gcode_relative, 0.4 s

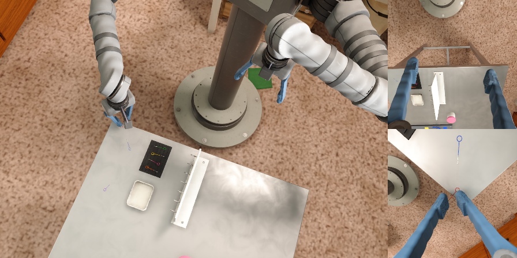R 612 -123 30, 4 1 -100, 94 -34 4, 15. L 356 215 321, 0 0 -100, -11 99 0, 124. Camera 893 289 1243, -32 -15 -94, -59 80 8

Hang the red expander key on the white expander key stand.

T1 G91 G1 X-8.7 Y-3.1 Z-1.0 A-4.2 B4.4 C-24.7 S15.0
